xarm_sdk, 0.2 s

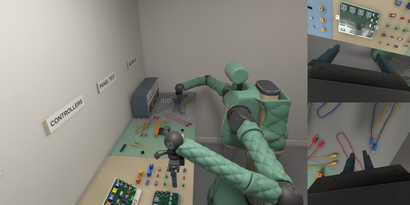R 560 -388 134, 17 -24 -96, -82 -57 0, 24. L 456 699 255, 0 0 -100, 0 -100 0, 110. Base. Camera 341 1438 987, 23 -89 -40, -97 -20 -10
right.set_servo_cartesian([560.0, -388.4, 133.5, -179.9, -16.7, -55.0])
right.set_gripper_position(188)
left.set_servo_cartesian([455.8, 699.4, 255.2, 180.0, 0.1, 0.1])
left.set_gripper_position(850)
base.move(0.0, 0.0, 0.0)

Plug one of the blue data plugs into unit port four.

right.set_servo_cartesian([571.5, -438.6, 133.7, -180.2, -18.1, -64.4])
left.set_servo_cartesian([455.7, 699.2, 255.7, 180.0, 0.1, 0.1])
base.move(0.0, 0.1, 0.0)
